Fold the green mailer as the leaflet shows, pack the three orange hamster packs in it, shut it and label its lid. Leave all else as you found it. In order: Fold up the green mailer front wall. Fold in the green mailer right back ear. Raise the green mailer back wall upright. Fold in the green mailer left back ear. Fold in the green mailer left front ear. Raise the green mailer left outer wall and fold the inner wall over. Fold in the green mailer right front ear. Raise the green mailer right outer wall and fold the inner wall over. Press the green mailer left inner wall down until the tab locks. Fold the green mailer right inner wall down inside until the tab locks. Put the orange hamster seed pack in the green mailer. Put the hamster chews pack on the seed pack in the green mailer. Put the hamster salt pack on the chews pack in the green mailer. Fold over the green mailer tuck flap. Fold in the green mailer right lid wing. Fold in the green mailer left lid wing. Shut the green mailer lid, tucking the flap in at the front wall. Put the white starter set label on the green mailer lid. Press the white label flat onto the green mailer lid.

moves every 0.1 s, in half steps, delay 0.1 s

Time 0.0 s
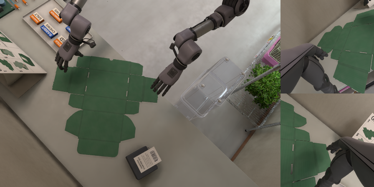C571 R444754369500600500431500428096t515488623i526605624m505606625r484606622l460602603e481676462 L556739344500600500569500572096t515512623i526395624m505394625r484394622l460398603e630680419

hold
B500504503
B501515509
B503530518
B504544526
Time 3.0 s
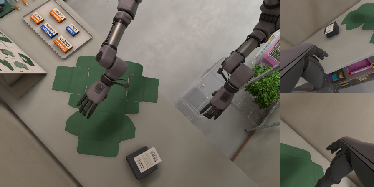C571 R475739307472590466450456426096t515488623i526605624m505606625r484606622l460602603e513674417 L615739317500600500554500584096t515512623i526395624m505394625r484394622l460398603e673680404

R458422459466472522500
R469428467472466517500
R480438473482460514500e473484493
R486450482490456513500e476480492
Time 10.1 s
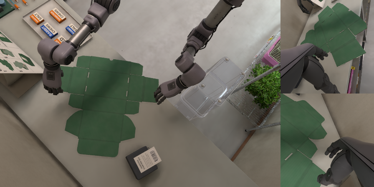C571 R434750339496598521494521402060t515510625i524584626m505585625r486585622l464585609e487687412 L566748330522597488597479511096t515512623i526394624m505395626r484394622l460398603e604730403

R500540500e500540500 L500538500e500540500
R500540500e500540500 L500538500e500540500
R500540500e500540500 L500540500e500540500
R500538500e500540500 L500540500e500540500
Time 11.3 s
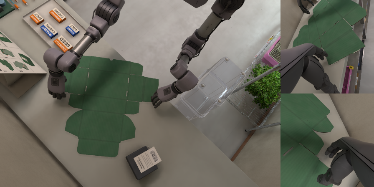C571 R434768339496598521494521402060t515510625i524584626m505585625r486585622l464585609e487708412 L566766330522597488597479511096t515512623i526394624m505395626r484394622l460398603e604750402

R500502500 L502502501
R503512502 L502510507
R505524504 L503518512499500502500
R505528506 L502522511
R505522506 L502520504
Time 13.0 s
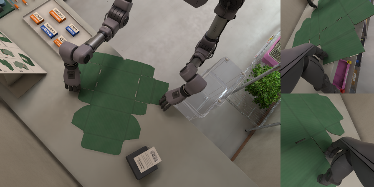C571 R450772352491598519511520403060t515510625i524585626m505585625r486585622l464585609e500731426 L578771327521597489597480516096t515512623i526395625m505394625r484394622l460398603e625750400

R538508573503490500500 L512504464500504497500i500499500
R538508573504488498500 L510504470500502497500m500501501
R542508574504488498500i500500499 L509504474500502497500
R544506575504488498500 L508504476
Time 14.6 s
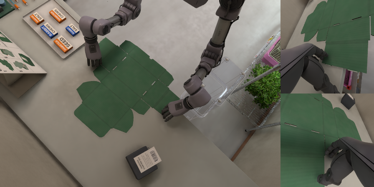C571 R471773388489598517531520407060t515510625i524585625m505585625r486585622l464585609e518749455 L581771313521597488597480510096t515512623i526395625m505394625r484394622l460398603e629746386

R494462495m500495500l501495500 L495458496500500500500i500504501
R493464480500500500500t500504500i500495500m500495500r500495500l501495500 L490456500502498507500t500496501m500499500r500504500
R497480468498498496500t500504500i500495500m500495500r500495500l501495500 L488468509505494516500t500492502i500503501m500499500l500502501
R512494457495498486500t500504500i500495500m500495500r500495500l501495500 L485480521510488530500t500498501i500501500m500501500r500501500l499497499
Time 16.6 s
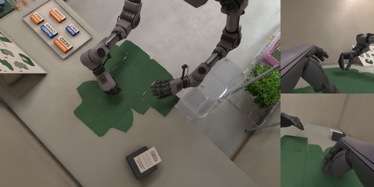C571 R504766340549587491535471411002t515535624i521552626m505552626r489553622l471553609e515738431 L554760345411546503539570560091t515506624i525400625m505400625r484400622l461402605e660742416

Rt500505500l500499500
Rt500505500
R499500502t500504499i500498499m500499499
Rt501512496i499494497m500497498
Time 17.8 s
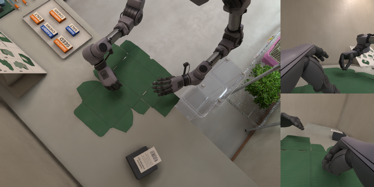C571 R506766348549587489532471410000t515541624i521551625m505550625r489551622l471552609e520738437 L557759351411546506540570559091t515506624i525400625m505400625r484400622l461402605e664742418

B448516474
B451515475
B460512479
B474507486
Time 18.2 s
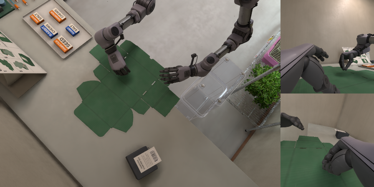C571 R517766369548587486525471408000t515541624i521551625m505550625r489551622l471552609e536738456 L567760368412546513545570556091t515506624i525400625m505400625r484400622l461402605e678742426

B489503494
hold
hold
hold
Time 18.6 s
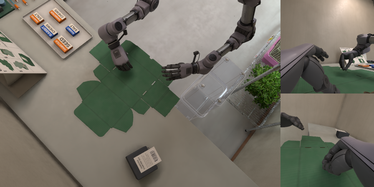C571 R518766373548587485523471407000t515541624i521551625m505550625r489551622l471552609e542738462 L569759371412546514546570555091t515506624i525400625m505400625r484400622l461402605e683742429

hold
hold
R498500499
hold
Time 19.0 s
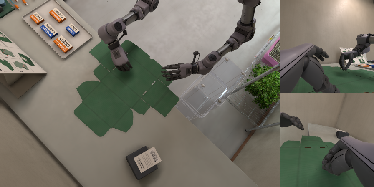C571 R518766373548587485523471407000t515541624i521551625m505550625r489551622l471552609e541738462 L569760371412546515546570555091t515506624i525400625m505400625r484400622l461402605e683742428

hold
R488512489 L501516536488502509500
R477524478 L501532566477502518500
R472528474 L497544558477500521500
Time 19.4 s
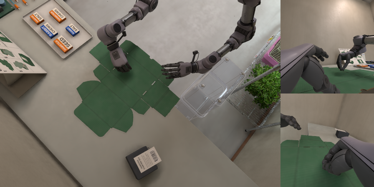C571 R517768371548587485523471407000t515541624i521551625m505550625r489551622l471552609e540737461 L569762376411543513543575551091t515506624i525400625m505400625r484400622l461402605e683742430

R473528475497502500500 L489550532480500517500
R485524484497502500500 L477538508482502514500
R500524497 L466524495486502512500
R504528508 L461506486491500508500
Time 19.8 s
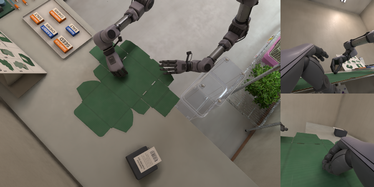C571 R513772367548586483523469408000t515541624i521551625m505550625r489549620l471552609e534733457 L565770382406533507533586539091t515506624i525400625m505400625r484400622l461402605e676746434

R505532514 L459492482495500504500
R504534515 L464474491
R505534516 L475460504500500500500
R505534516 L480448503503500500500t499498501
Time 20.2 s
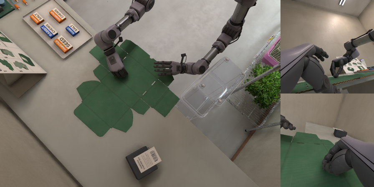C571 R513773367546587481523468408000t515541624i521551625m505550625r489548619l471552609e535734458 L557767379405531506531588536094t516509623i525400625m505400625r484400622l461402605e667749433

L480442493505500496500t499496501
L477442481509500494500t500493502
L470446470510500493500t501492502
L464454461510498493500t502492502
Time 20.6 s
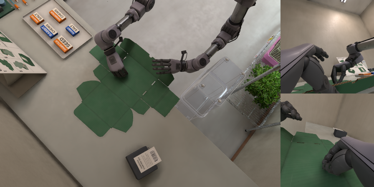C571 R513773367546587481523468408000t515541624i521551625m505550625r489549619l471552609e535734458 L553756376406534508534585539095t514510623i525400625m505400625r484400622l461402605e666749434

L461464456509498494500t502492502
L457478453508498493500
R505534514t501503499i500497499 L455490449509498492500t501489503
L454504448513498490500t501488503
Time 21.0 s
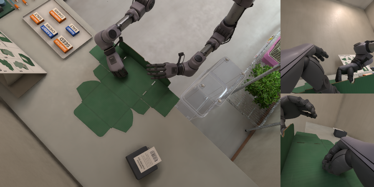C571 R513773367546587481523468408000t515541624i521551625m505550625r489549619l471552609e535734458 L545751366408539510539581545096t515511623i525400625m505400625r484400622l461402605e655751431

L455518449517498488500t500488503
L464524461517498488500
L476524472513498490500t498492501
L486518485
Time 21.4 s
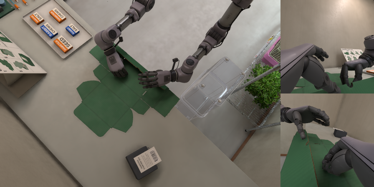C571 R513773367546587481523468408000t515541624i521551625m505550625r489549619l471552609e535734458 L536754356412545515545571554088t518503626i525400625m505400625r484400622l461402605e642752424

L492510494501500498500t496495500
Rr500502503 L493498500504500495500t493494501
L493482500509498492500t492494501
L496462499514498488500t491494500
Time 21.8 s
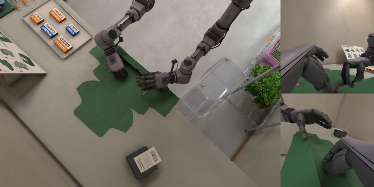C571 R513773367546587481523468408000t515541624i521551625m505550625r489549619l471552609e535734458 L535755354414548518549566557090t518505625i525400625m505400625r484400622l461402605e639751422

L500450503519500482500t493496500
R502526511 L504466508511510468500
R498516509 L506492512502524454500t502505499
R498502506 L506504512498532446500t504506499
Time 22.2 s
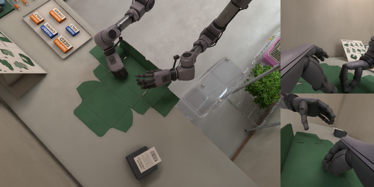C571 R513773367546587482523468408000t515541624i521551625m505550625r489549619l471552609e535734458 L535748355426562527563549560085t510500625i525400625m505400625r484400622l461402605e632751422

R492486504 L506506512497534443500
R467462508 L504506511497530448500
R439442515 L503506510496526455500t501501500
R420446520505506494500 L498504506499516474500
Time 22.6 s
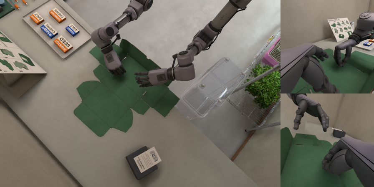C571 R508767368547587484523470407000t515541624i521551625m505550625r489551622l471552609e532733458 L538750358464585538589519542090t514506624i525400625m505400625r484400622l461402605e619746412

R418458524511516488500 L499502504500508490500
R418466524518530479500
R423472523525542469500
R427476521532552464500
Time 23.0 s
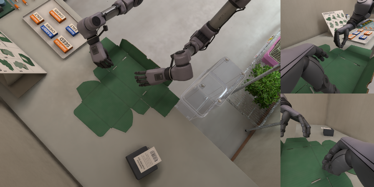C571 R490758373555582484504478402000t515541624i521551625m505550625r489551622l471552609e520728460 L538750359473588540592512536091t515506624i525400625m505400625r484400622l461402605e614743410

R437482518535558459500
R448488516538564456500
R458492513539564457500
R463496513538562459500
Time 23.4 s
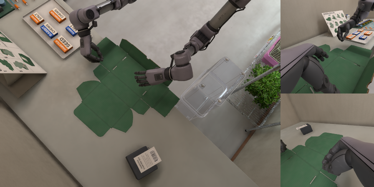C571 R478753377570568476459510409000t515541624i521551625m505550625r489551622l471552609e514727464 L538750359473587540592512536091t515506624i525400625m505400625r484400622l461402605e614743410

R467496511538562456500
R476498509537562457500
R481500508538562459500
R485500506533554462500
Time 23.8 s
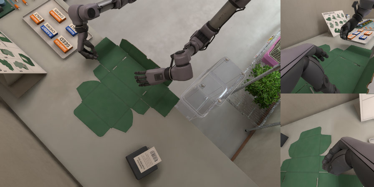C571 R472752378574553459434550444000t515541624i521551625m505550625r489551622l471552609e514728465 L538750359473587540592512536091t515506624i525400625m505400625r484400622l461402605e614743410

R488500506528544469500
R492500504517528480500
hold
hold
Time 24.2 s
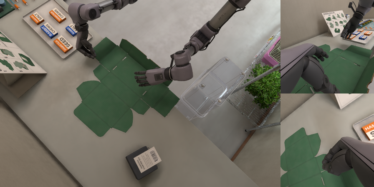C571 R469752379571547447434570473000t515541624i521551625m505550625r489551622l471552609e515728464 L538750359473588540592512536091t515506624i525400625m505400625r484400622l461402605e614743410

hold
hold
R501500498
hold
R501500498
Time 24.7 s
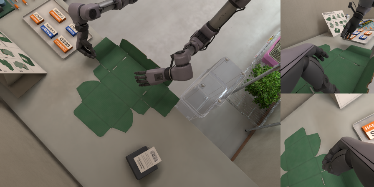C571 R470752379571547447434570473000t515541624i521551625m505550625r489551622l471552609e515727464 L538750359473588540592512536091t515506624i525400625m505400625r484400622l461402605e614743410

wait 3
Rt500496501i501507502m500503501r500501500
Rt499473504i503537502m500522504r499513503l499505501
Rt497448498i506564491m500554498r496540502l495525502
Rt501439487i507567478m500572484r494565489l489550492
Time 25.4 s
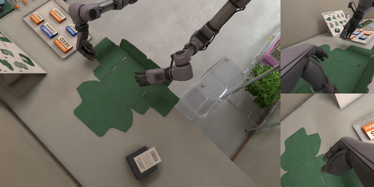C571 R470752379571547447434570473030t514524628i523575629m505564628r488559624l470556610e515727464 L538750359473588540592512536091t515506624i525400625m505400625r484400622l461402605e614743410

Rt503454484i504541480m500557479r494563479l487559477
Rt502473486i502516489m500528484l490543474
Rt500485490i501507494m500508493
Rm500504495r499506494l498507492
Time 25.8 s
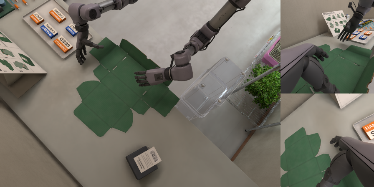C571 R470752379571547447434570473096t515468612i529628608m505630609r482629606l456619589e515727464 L538750359473587540592512536091t515506624i525400625m505400625r484400622l461402605e614743410

Rm500503497l499504495
Rr500502498l499503496
Rt501505505i499496505m500496506r500496506l501495506
Rt500512509m500496506r500496506
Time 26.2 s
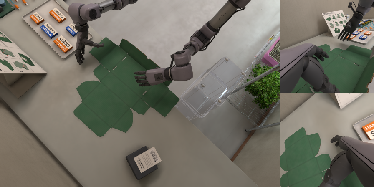C571 R470752379571547447434570473096t515463608i529632605m505633606r481633602l455625582e515727464 L538750359473588540592512536091t515506624i525400625m505400625r484400622l461402605e614743410

Rt500511508i499492506m500491506r501487507l501496505
Rt500508506i499487508m500488506r501487507l501496504
Ri499487507m500488505r501487506l502490509
Rt500503502i499488506m500489505r501488505
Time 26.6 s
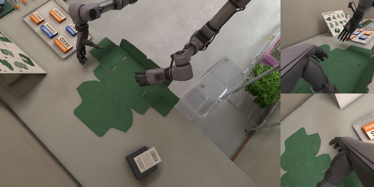C571 R470752379571547447434570473096t515475618i528620614m505621615r483619612l457617591e515727464 L538750359473588540592512536091t515506624i525400625m505400625r484400622l461402605e614743410

Ri499488505m500490504r501487504l502490508
Ri499489504m500490504r501489504l502489507
Ri499489504m500490504r501490504l502489506
Ri499490503m500490503r501491503l503489506
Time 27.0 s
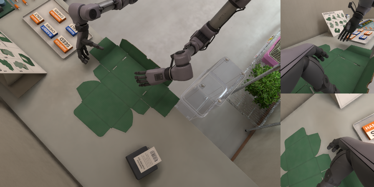C571 R470752379571547447434570473096t515478619i526605621m505608620r484603617l460603602e515727464 L538750359473588540592512536091t515506624i525400625m505400625r484400622l461402605e614743410

Ri499490503m500490503r501490503l503488505
Ri499490502m500490502r501490502l503488504
Ri499490502m500490502r501491502l503488503
Ri499490501m500490501l503488502 L500504500
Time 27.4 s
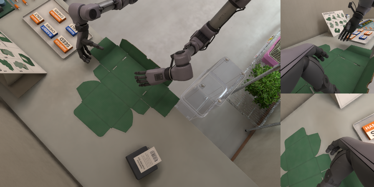C571 R470752379571547447434570473096t515477619i525592624m505595624r485591621l463588608e515727464 L538750359473588540592512536091t515506624i525400625m505400625r484400622l461402605e614743410

R500502500m500491501l503488501 L501528498
Rm500494501l503488501 L502556497
R503504500l503488500 L502580497
R501504498l503488499 L501592498
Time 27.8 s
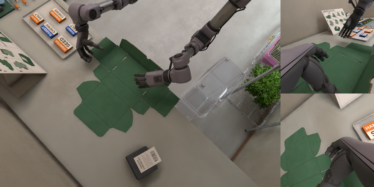C571 R470752379571547447434570473092t515478619i524584625m505585625r486587622l467572610e515728464 L539759358473587540592512536091t515506624i525400625m505400625r484400622l461402605e616744410

R500504500l503488498 L500572500
R500502500l502488497 L502546501
R501504498l502488497 L502522501496498502500
Rl502489496 L502512501492498507500
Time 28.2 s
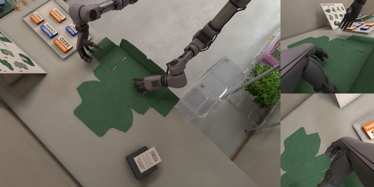C571 R470753379571547447434570473091t515478619i524584625m505584625r486587622l470556608e515728464 L539772358473587540592512536091t515506624i525400625m505400625r484400622l461402605e619746412

R500504500l502489495 L505506504485500514500
R500504500l502489495 L507508508480500520500
R502506501l502490494 L507510510478500523500t497498500
Rl502491494 L507514510474500525500t496497501
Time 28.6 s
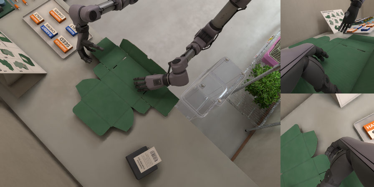C571 R470753378571547447434570473091t515478619i524584625m505584625r486587622l473541602e515728464 L539772358463588530590527534093t518508624i525400625m505400625r484400622l461402605e622748416

R500504500l501494495 L507516510474500525500
R500504500l501496496 L506520509478500523500t494496501
R500502500l500498496 L502522507483500520500t493496500
R503502500l500498497 L502524504486500515500t492496500
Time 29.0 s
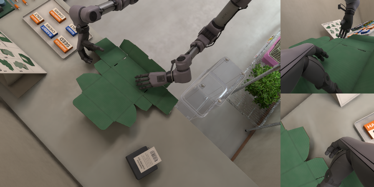C571 R470754378571546447434570473091t515478619i524584625m505584625r486587622l475533595e515728463 L540771359449585514584546528093t519508625i525400625m505400625r484400622l461402605e630750423

R516502489l500499497 Lt491495500
R529502477l500499496 Lt490495500
R538502469l500499497 L496524499499500504500t489495500
R543496469l500499496 Lr500502500
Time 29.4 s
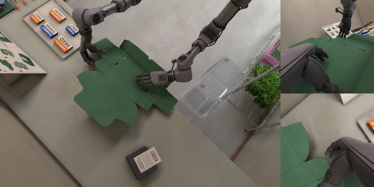C571 R475755375571547447434570473091t515478619i524584625m505584625r486587622l475531590e518728462 L541771359446584511583550526092t519507624i525400625m505400625r484399621l461402605e632751424

R535476486l500499496 Lt488495500
R529456501l500499496 L494524498t487495500r500503501
R528444506l500499496 Lt487494500
R536442499i500499501l500499496 Lt486494500r500504502
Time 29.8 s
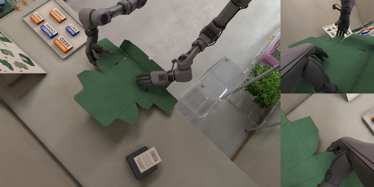C571 R482749373571547447434570473092t515478619i524585625m505584625r486587622l475530585e524730459 L541771359446583510582550527092t518507624i525400625m505400625r484398621l461402605e632751425

R546448485i500497501l500499496 Lt486494500
R551462471i500496501l500500496 Lt485494500r500505502
R554484458i499494501l500500496 Lt485493500
R551508451500498500500i499493500l500500497 Lt484493500r501505501
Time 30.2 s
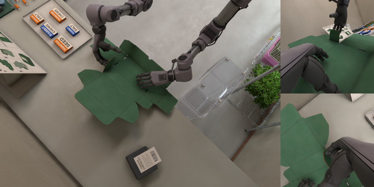C571 R493740369571547447434570473092t515478619i524585626m505584625r486587622l475529579e531730455 L541771359445583510582551527092t518507624i525400625m505400625r484398622l461402605e632751425

R545524446504494501500i499494499l500500496 Lr501505501
R537532447508492503500i500500499 Lt484492499
R523530455508492503500i501505498 Lr501506501
R514526468505494504500i501505500
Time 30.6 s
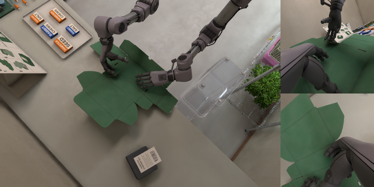C571 R502746359572550452434570473089t515478619i523580625m505584625r486587622l475529575e538726447 L541771359445583510582550528093t518508624i525400625m505400625r484399622l461402605e632751425

R504518481503496502500 Lr501507501
R502512491m500502500
Rr500502500 Lt484491500
R499498502m500503499r500504499
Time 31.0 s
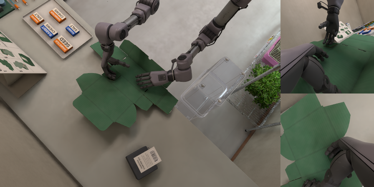C571 R503749355573552455434570473091t515478619i524584625m505584625r486585622l475529575e539723445 L540771359446584511582549528093t518508624i525400625m505400625r484400622l461402605e632751425

R491478518497504498500r499506499 Lt484490500
R477456541494506498500m500503500r499507499
R458456553492508497500m500501501r500501500 Lt484490500
R443470553491508496500m500499501r500497501
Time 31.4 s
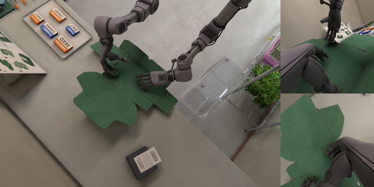C571 R500743361572550451433570473092t515478619i524584625m505587625r485591621l475529575e538725447 L541771359446583511582550528092t517507624i525400625m505400625r484399621l461402605e632751425

R431496543m500498500
R429524529498498496500m500498500 Lt485490501r501507502
R439556512497488488500r500499500
R454582498492478477500
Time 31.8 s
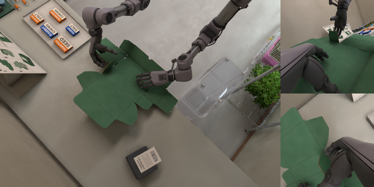C571 R486745369573545449436571471091t515478619i524584625m505585625r486588622l475529575e527728455 L541771359445583510582550528092t517507625i525400625m505400625r484400622l461402605e632751425

R471566496493482480500 Lt485490500
R487526498
R498504499
Lt485489500
